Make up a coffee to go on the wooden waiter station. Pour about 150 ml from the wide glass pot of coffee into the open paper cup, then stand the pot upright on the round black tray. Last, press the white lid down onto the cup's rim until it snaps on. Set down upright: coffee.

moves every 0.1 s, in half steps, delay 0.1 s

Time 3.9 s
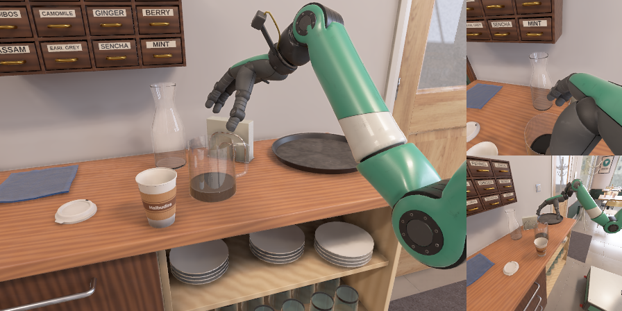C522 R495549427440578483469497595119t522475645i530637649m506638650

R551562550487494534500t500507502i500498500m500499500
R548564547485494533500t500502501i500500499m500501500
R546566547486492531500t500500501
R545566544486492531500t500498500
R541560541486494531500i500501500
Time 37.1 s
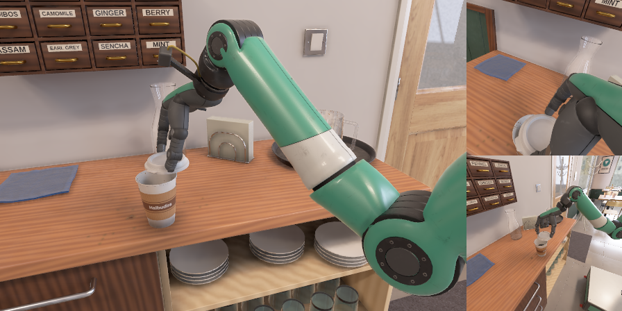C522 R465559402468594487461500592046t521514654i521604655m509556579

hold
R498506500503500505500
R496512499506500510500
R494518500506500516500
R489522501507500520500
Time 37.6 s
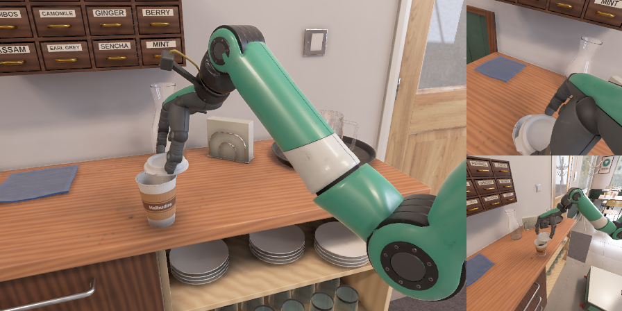C522 R464561402464592489461496592046t521514654i521604655m509556579

R490524499506500516500
R490518499503500511500
R487510503
R486506505
R486502505
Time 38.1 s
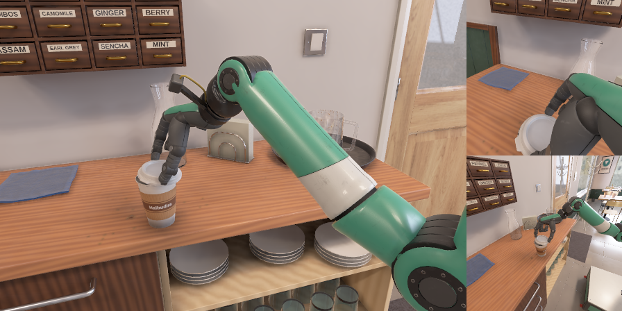C522 R460566402454588492461488591046t521514654i521604655m509556579

R488500505500502498500
R491502504497500489500
R493504504494500482500
R495506503492500482500
R496508501492500482500
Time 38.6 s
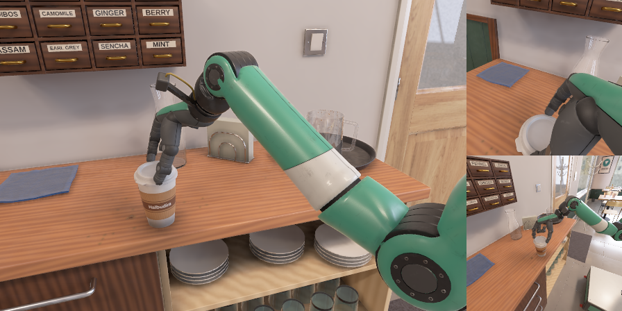C522 R458567403463592488461496592046t522513654i521604655m509556579

R500510502
R502512500499500496500
R502514499
R502516499
hold
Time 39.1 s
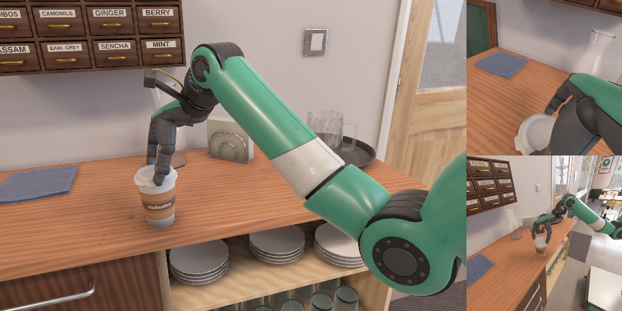C522 R458568404468594487461499592046t523513654i522604655m509556579

hold
R500506498
R500498498
R502498500
R502498500
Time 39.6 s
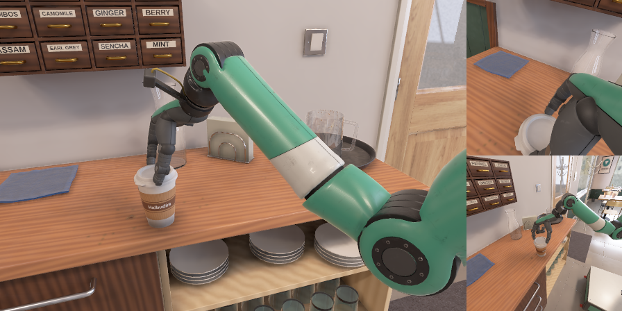C522 R458567403469594487461500592046t522514654i521604655m509556579

hold
hold
R500500500t500504500i500496500
Rt501500500i501500500
Rt500499500i500501500
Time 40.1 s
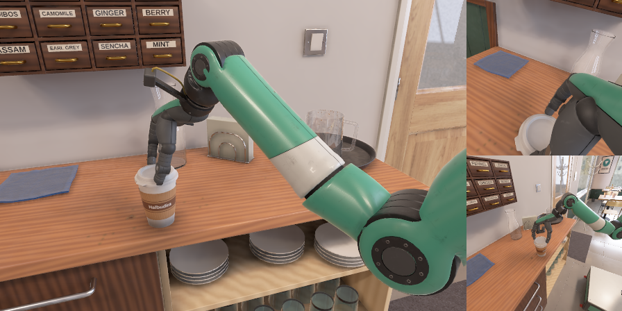C522 R458567403468594487461500592046t522513654i521605655m509556579

Rt500498500i500502500
Rt500498500i500502500
Rt500497500i500503500
Rt500491500i500508500m500499505
Rt499491500i500506500m500500507
